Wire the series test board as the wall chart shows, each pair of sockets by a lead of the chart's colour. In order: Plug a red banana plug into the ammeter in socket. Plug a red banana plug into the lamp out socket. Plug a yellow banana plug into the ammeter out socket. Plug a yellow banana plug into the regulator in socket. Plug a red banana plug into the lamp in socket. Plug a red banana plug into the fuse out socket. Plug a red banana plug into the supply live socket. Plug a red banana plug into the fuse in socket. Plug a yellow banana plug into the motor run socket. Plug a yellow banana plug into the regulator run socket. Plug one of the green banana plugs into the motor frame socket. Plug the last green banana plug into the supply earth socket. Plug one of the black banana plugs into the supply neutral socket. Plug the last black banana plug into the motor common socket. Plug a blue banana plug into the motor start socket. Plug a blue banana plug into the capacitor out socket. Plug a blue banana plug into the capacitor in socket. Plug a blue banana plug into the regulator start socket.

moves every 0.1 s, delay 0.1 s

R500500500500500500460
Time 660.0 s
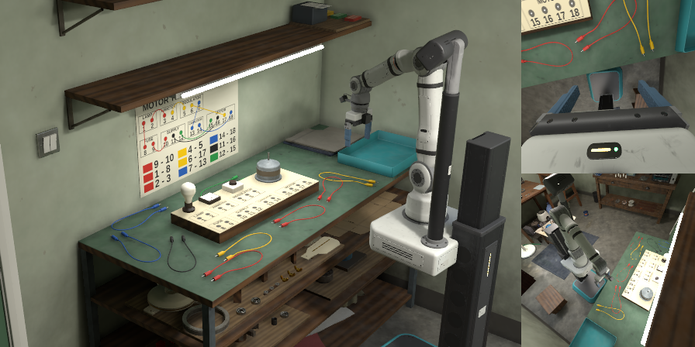C524 R594780945500600500571500571110e641678877

R497501498499501501460
R492503495497504502460
R482508489494508505460
R472512483491513507460
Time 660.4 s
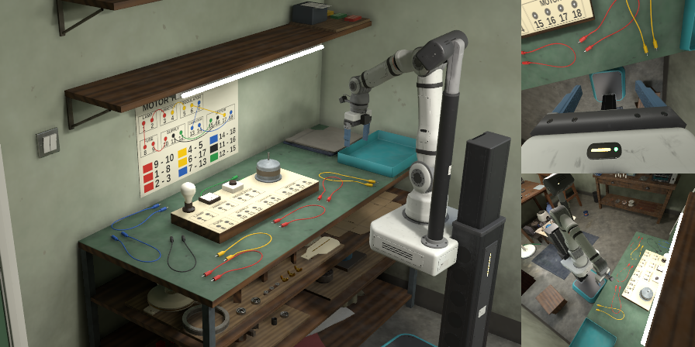C524 R592781944498600497573503568095e640678878

R461517475487519509460
R452521469483524510460
R445524465479528509460
R441524463477530508465
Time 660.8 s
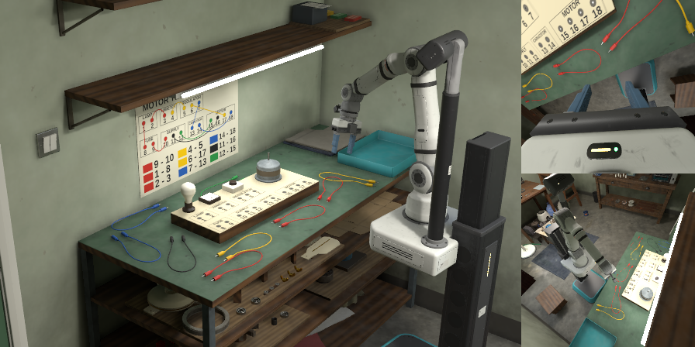C524 R575788933483597480588524542059e635680883

R440524463476530506500
R441524463475530503500
R441524464474530501500
R441524465474530499500
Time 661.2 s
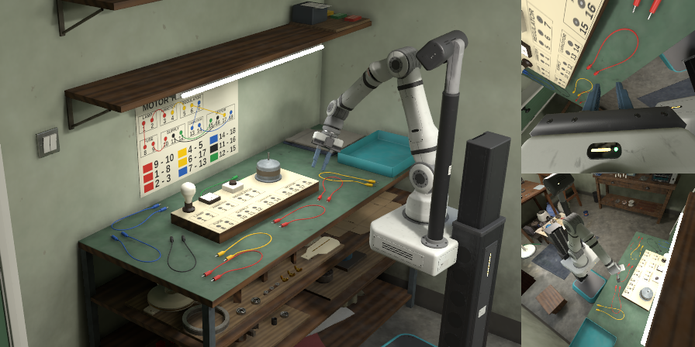C524 R555797919468587462594534499028e622684892

R442524465475530497500
R443524466475529496500
R447526469477526496500
R454529473481522495500
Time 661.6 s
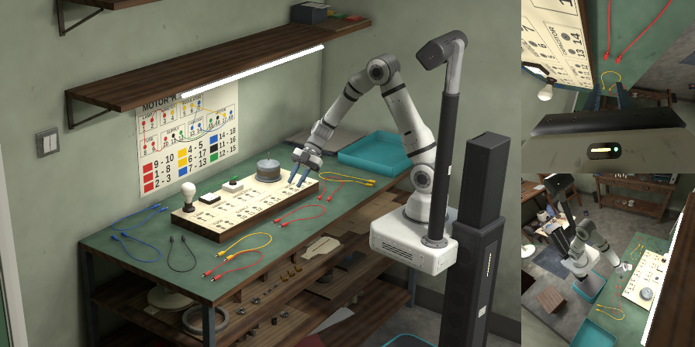C524 R528808903452571449582517446029e606692898

R465533480486517496500
R476535486490512497500
R486535492494507499500
R494531497
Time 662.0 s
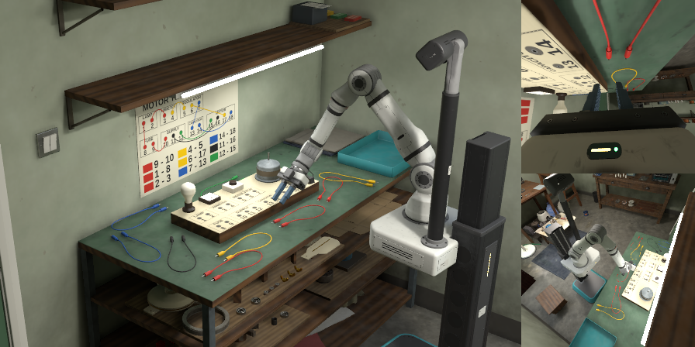C524 R515822895445565448569500428029e591703901

R498524499
R500516500
R500509500500501500500
hold
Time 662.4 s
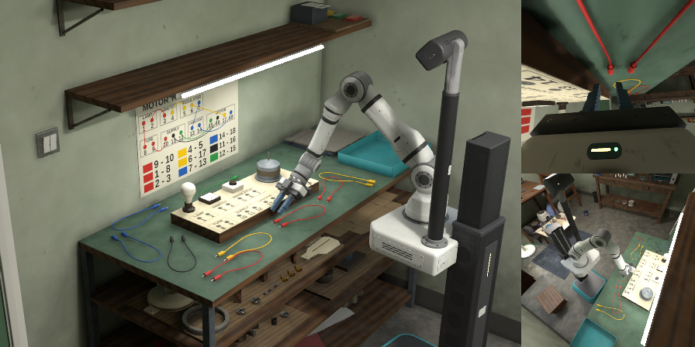C524 R514831895444564448568500427029e584710904

hold
hold
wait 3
R501502498
R502506497
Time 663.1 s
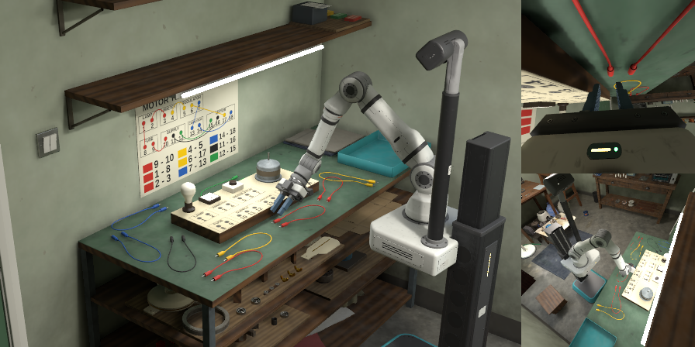C524 R514831895444564448568500426029e584710904

R503510496500501500500
R502511496
R501511497
R501511499
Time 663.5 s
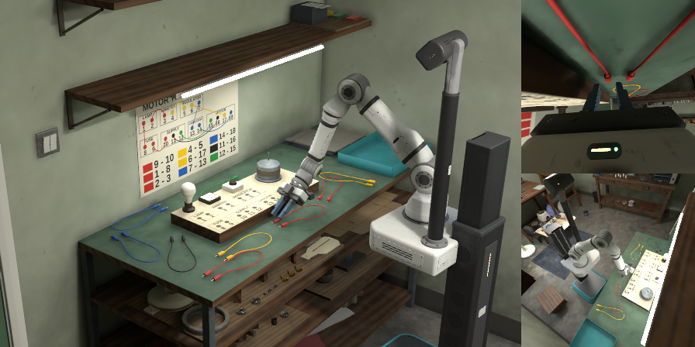C524 R515835893443564449567500426029e582712904

R501509500
R500506500
hold
R500501500
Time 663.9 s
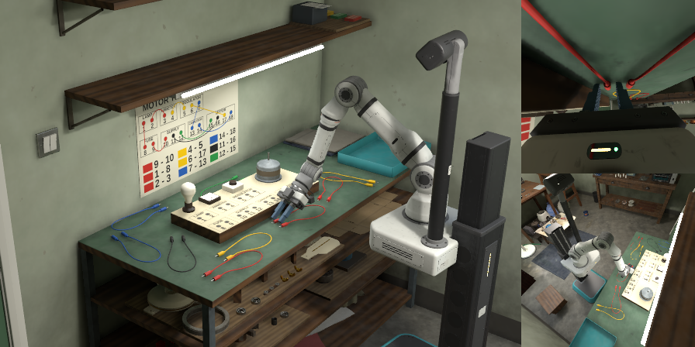C524 R515838893443564449567500426029e580715905

hold
R501500500500500500472
hold
hold
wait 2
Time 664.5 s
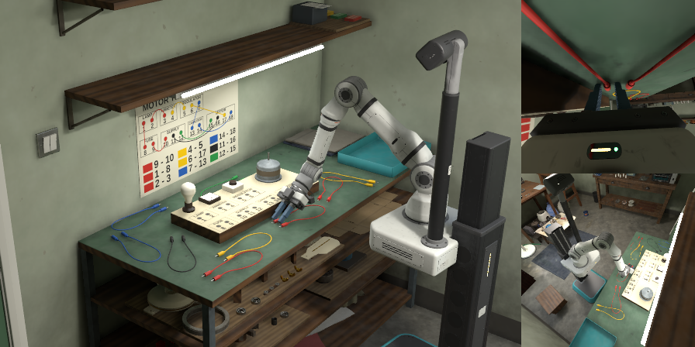C524 R516839893443564448567500426020e580715905

hold
hold
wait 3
R500495500
R500489500
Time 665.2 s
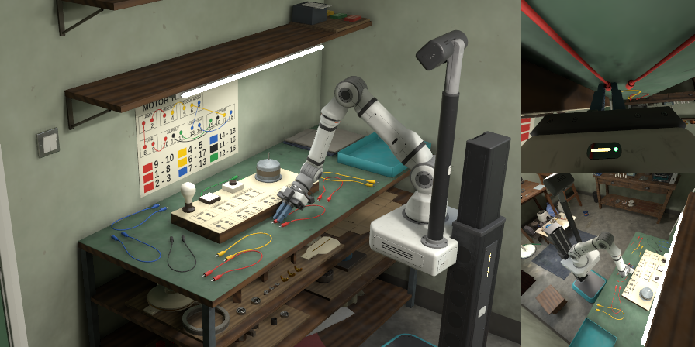C524 R516839893443564449567500426012e580715905

R499481500
R498474500500499500500
R494468499501495500500
R490466498503490500500
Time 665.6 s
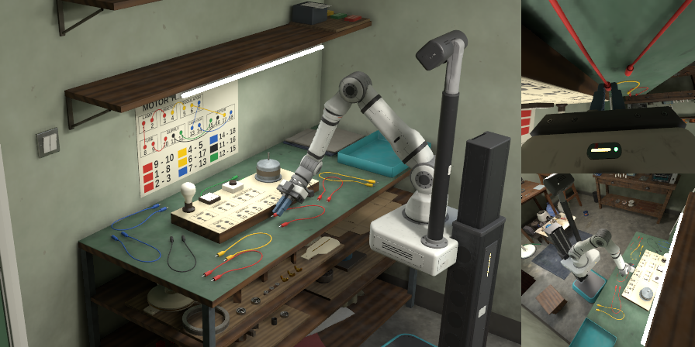C524 R515832893443564448567500426012e584710903

R483470498506483499500
R477476498509478498500
R471483500515473495500
R468488501520471494500
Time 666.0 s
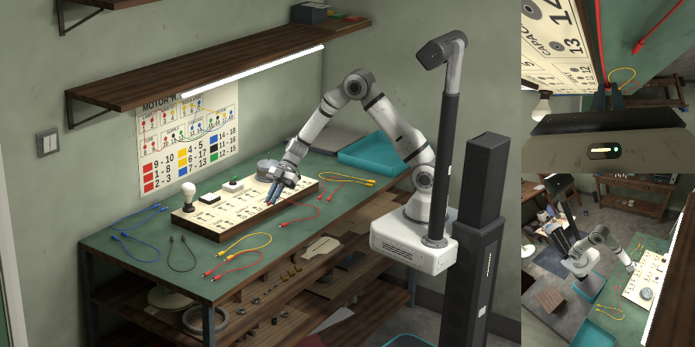C524 R507819892459571442584505447012e586706899

R466490502525472493500
R466491503528474492500
R465489505532477492500
R465489507535480493500
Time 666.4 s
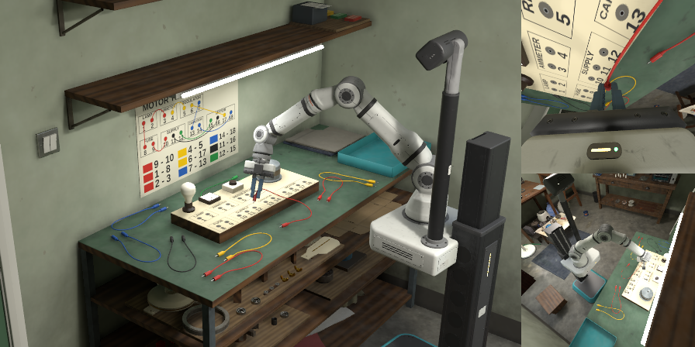C524 R495815893485589457598508481012e577711892

R464488509538484494500
R463487509539488496500
R461487509540491498500
R462488509540493500500
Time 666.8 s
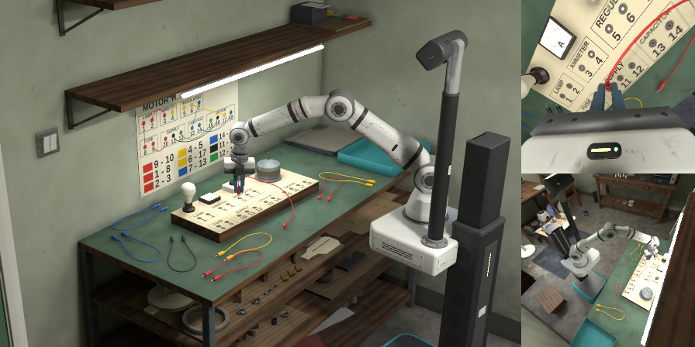C524 R478809896498599512600501509012e568719879

R466493508536495502500
R472501506531496504500
R480511504522497504500
R487520503515498503500
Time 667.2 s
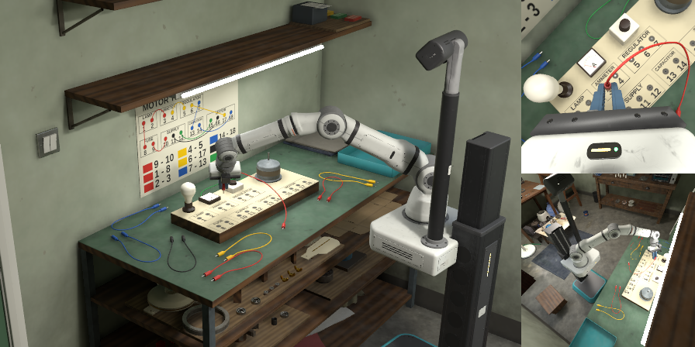C524 R465807899492583556599499516012e559731867

R494524502508499501500
R498525501
R500519500
R501513500
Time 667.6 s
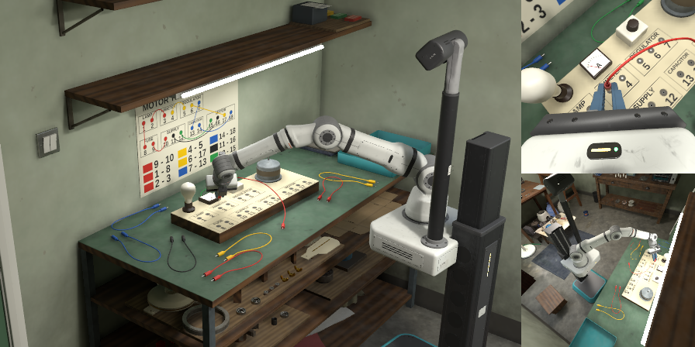C524 R462816900490577564599499517012e556739864

R501506500
hold
hold
hold
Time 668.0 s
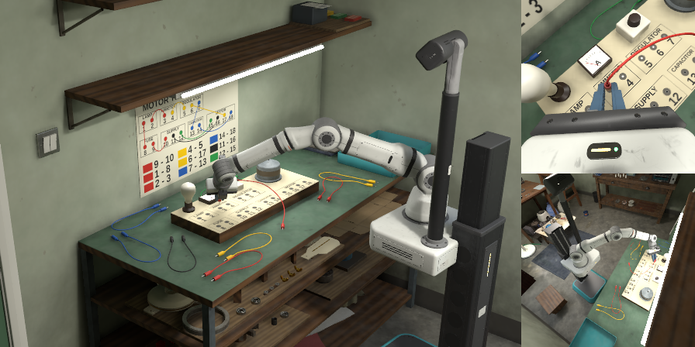C524 R462819900490577563599499517012e555740864

hold
hold
hold
hold
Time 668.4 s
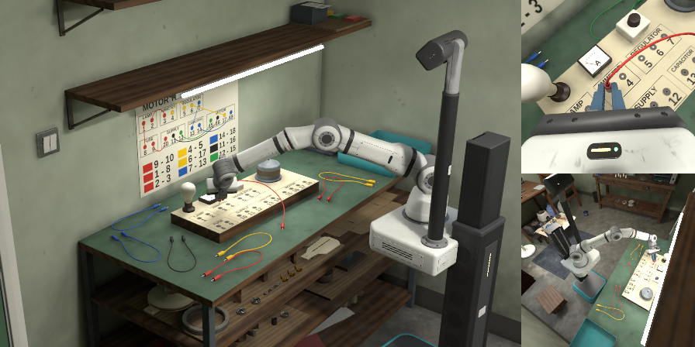C524 R462819900490577563599499517012e555740864

R501501501
R501503502
R501504503
R501504503
R500506502
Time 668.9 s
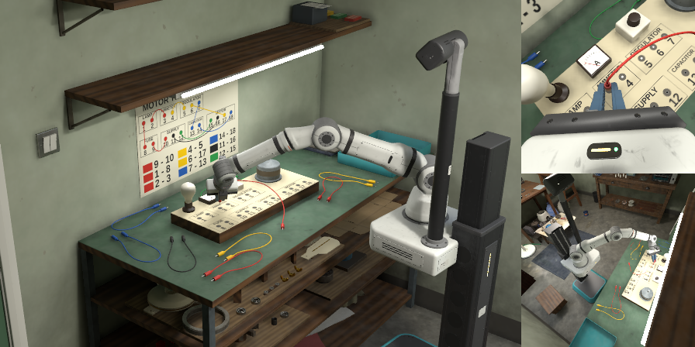C524 R463820900490577563599499517012e555740865

R500509501
R500509500
R500507500
R500506500
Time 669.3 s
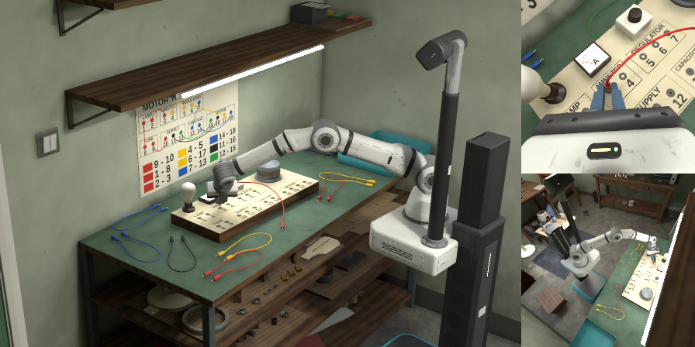C524 R463823901490577563599499517012e554742865

R500506500
hold
R500504501
hold
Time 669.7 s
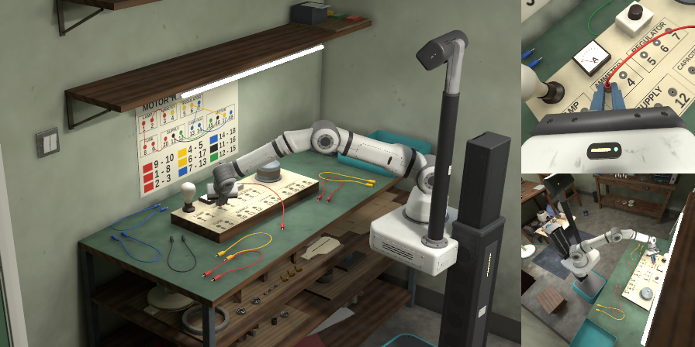C524 R463824901490576564599499517012e554743865

hold
hold
R500506501
R500511501
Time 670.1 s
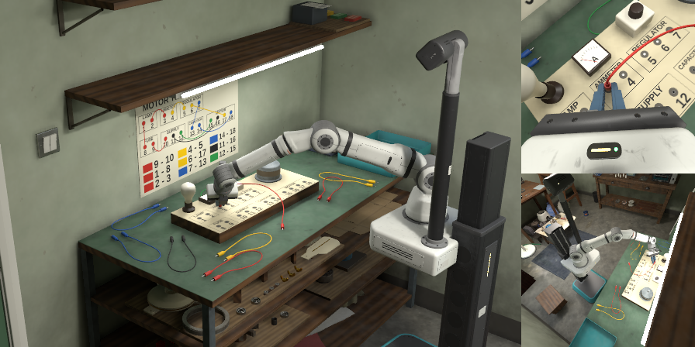C524 R463825901490577563599499517012e554743865

R500514501
R500514501
R500512501
R500510501
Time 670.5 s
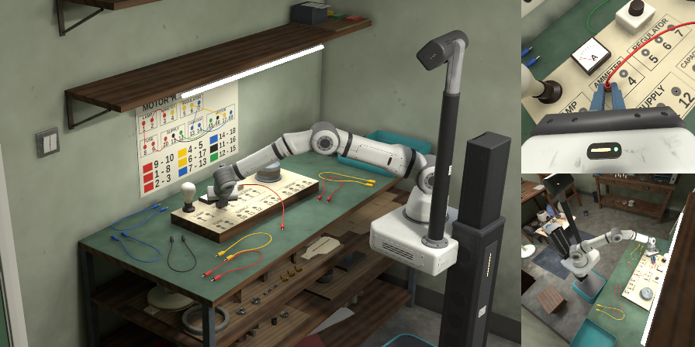C524 R463827901489576564599499517012e553744865

R500506501
R500503501
R500501501
R500499501
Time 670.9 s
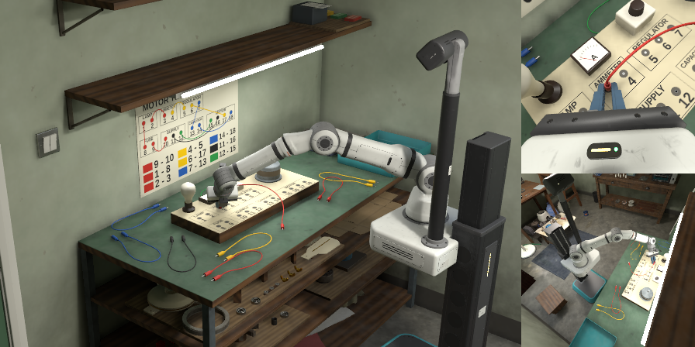C524 R463827901490576564599499517012e553744865

hold
hold
hold
hold
R500500501500500501512
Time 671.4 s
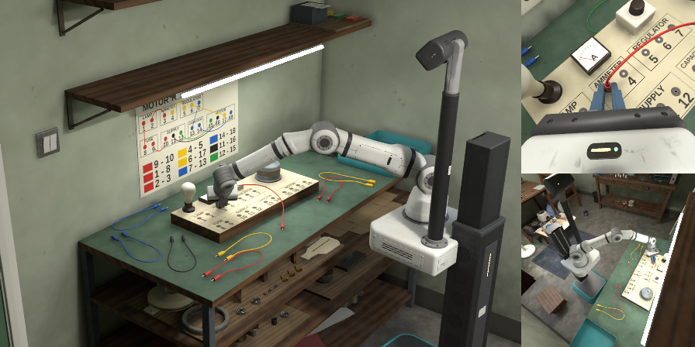C524 R463827901490577563599499517012e554744865

hold
hold
hold
hold
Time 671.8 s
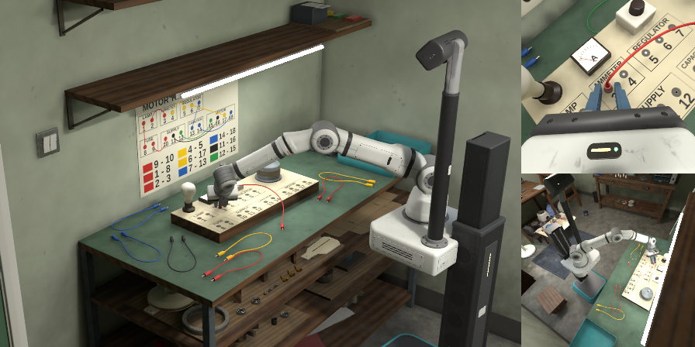C524 R463827901489577563599500517024e554743865

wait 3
R501497497
R501492494
R502485488
R503479484500500499505
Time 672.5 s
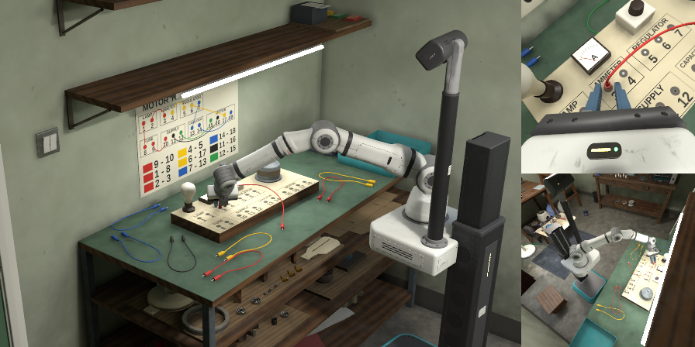C524 R463825900489577563599500517024e554742865

R504471479
R504465476
R509464476497500498500
R515467479493500495500
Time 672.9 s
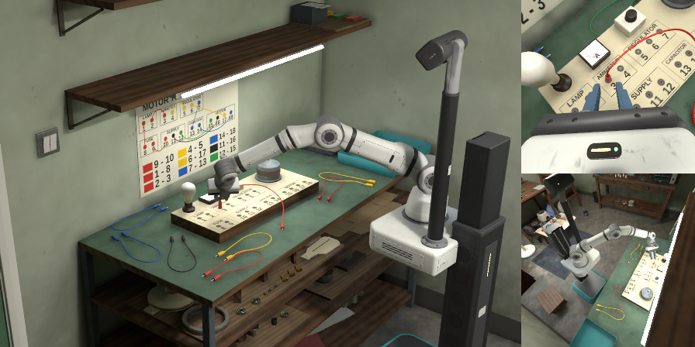C524 R464816893490577563599499517028e557736861

R525476485486500492500
R535487490478500488500
R546499494469500486500
R554508496462500485500
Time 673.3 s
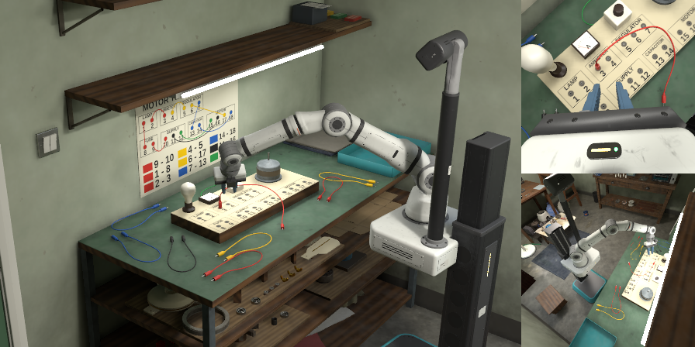C524 R474804885498587548598492518029e563724862

R559514496458502488500
R559515496455504491500
R558514496454508495500
R555513497455511499500
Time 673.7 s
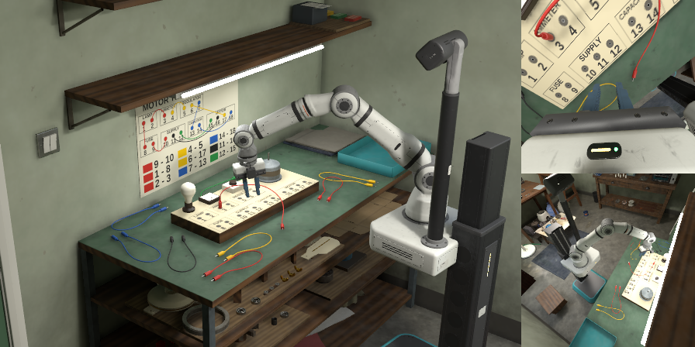C524 R497809883516599495596486523029e572713876

R547516497461514502500
R538520498468514504500
R527526499477512503500
R518530500485509502500
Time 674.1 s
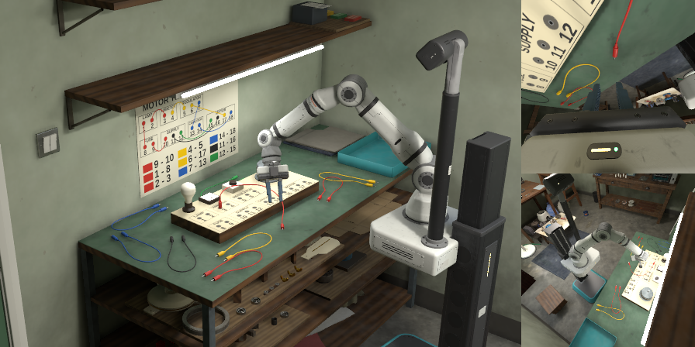C524 R516815882509581442599497511029e579709892

R510531500493506501500
R504528500
R501520500
R500513500500500500500
